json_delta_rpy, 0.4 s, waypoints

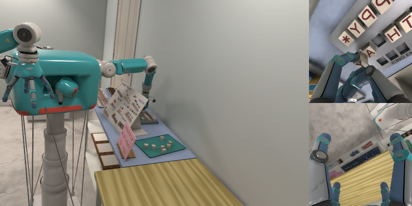R 442 -197 442, 0 0 -100, 0 100 0, 126, tips 0 -73 123, 72 0 123, 0 72 123, -72 0 123. L -169 727 51, -10 1 -99, 97 -20 -10, 0, tips 0 -24 79, 15 0 124, 0 5 96, -15 0 125. Base. Camera 1288 -327 759, -73 59 -34, 58 80 15

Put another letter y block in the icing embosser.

{"right": {"position": {"x": 0.1, "y": 0.2, "z": 0.0}}, "left": {"position": {"x": -0.2, "y": 1.1, "z": -3.2}, "rotation": {"roll": -1.8, "pitch": -0.1, "yaw": 0.0}, "thumb": {"thumb_x": 0.0, "thumb_y": 0.5, "thumb_z": 4.8}, "index": {"index_x": -14.4, "index_y": 0.0, "index_z": -7.4}, "middle": {"middle_x": 0.0, "middle_y": 6.6, "middle_z": -10.9}, "ring": {"ring_x": 13.6, "ring_y": 0.0, "ring_z": -5.9}}}
